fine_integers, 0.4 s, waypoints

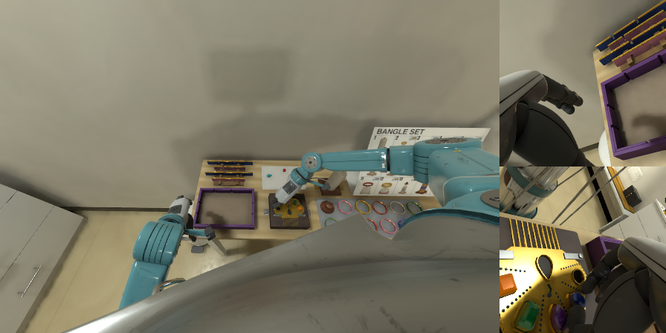R 315 -232 844, 13 5 -99, -33 95 0, 9, tips 18 30 106, 18 63 107, 7 43 68. L 319 97 950, 0 0 -100, -100 0 0, 96, tips 15 12 123, 21 -106 124, 4 -106 125. Base. Camera 100 -24 1482, 54 -19 -82, -33 -94 0
31467,-23213,84366,-4974,29604,365,859,1756,2969,10628,1772,6327,10744,651,4329,6840,31915,9745,95047,22213,-22215,1,9600,1517,1198,12310,2122,-10565,12424,410,-10618,12530,0,0,0

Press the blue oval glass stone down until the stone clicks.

31529,-23600,85191,-5050,30028,236,900,1750,3016,10627,1747,6365,10733,651,4331,7332,31915,9743,95048,22220,-22209,4,9600,1515,1192,12311,2122,-10561,12426,410,-10614,12531,-13,1,0
